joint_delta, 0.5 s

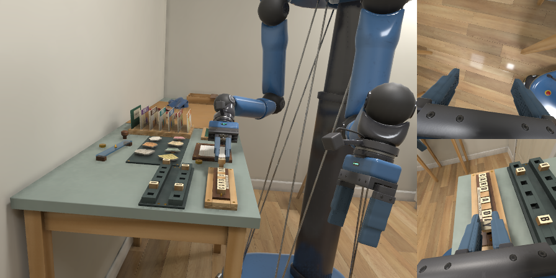R joints -17 -18 117 38 -60 131, 405 6 72, 42 68 -60, 85 -53 0, 21. L joints 39 3 113 7 -98 114, 429 460 86, 31 9 -95, -45 -87 -23, 94. Torso joints 707. Base. Camera 897 736 348, -50 -83 -25, -86 50 7

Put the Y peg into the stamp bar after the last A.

R500499488505510491479 B500500500
